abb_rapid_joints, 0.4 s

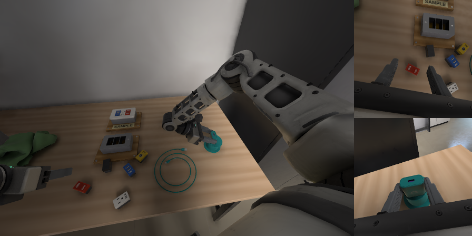R joints 93 23 -139 87 91 -105 -4, 372 -332 191, -35 -81 -47, -92 40 0, 46. L joints 25 59 -28 133 -126 80 28, 413 216 270, 49 -22 -84, -42 -91 0, 62. Torso joints 446. Base. Head -25 42. Camera 115 -36 626, 67 -32 -67, -43 -90 0
T_ROB_R: MoveAbsJ [92.7,22.7,-138.5,87.1,91.1,-104.8,-4.3], vmax, fine, tool0;
T_ROB_R: g_MoveTo 45.6;
T_ROB_L: MoveAbsJ [25.1,59.1,-28.5,132.9,-126.1,79.9,27.5], vmax, fine, tool0;
T_ROB_L: g_MoveTo 61.9;
Set_torso [446.3];
Set_base [0.0,0.0,0.0];
Set_head [-25.4,42.0];

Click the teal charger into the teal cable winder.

T_ROB_R: MoveAbsJ [90.0,22.6,-138.4,84.8,89.8,-102.3,-4.6], vmax, fine, tool0;
T_ROB_R: g_MoveTo 35.5;
T_ROB_L: MoveAbsJ [25.6,58.6,-28.8,132.6,-126.2,80.4,27.5], vmax, fine, tool0;
Set_base [-0.1,0.0,0.0];
Set_head [-25.2,42.0];
